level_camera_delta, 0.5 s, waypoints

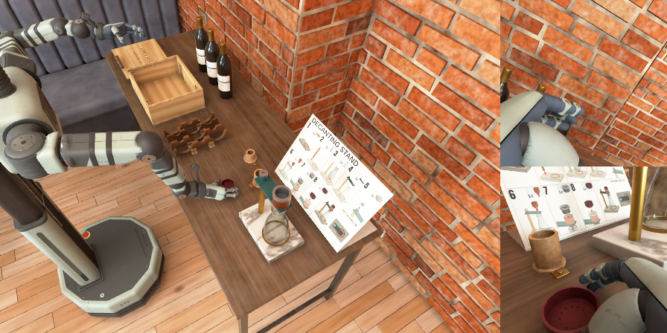R -83 1091 771, 42 60 68, 86 -3 -50, 74, tips 13 -4 105, 20 83 106, 5 83 105, -8 34 56. L -451 691 1198, 81 18 -56, -57 2 -82, 81, tips 13 10 103, 18 -89 104, 3 -89 105, -11 -90 102. Base. Camera 1112, 1 78 63, 100 -1 0

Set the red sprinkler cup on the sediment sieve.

R500500500500500500488t500506500i500495500m500493500r500500500 L500500500500500500500 B500500500
